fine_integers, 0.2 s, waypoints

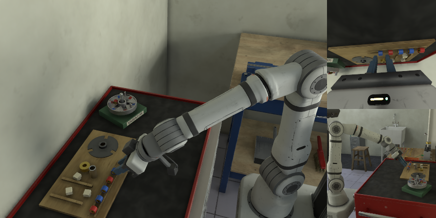R 544 207 50, 66 -1 -75, 1 100 -1, 23. Base. Camera 272 709 708, 21 -75 -62, -96 -28 0
54437,20676,5045,54,24183,-94,2265,0,0,0

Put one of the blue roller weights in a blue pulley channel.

54455,20683,4941,50,24207,-84,2265,-14,5,6
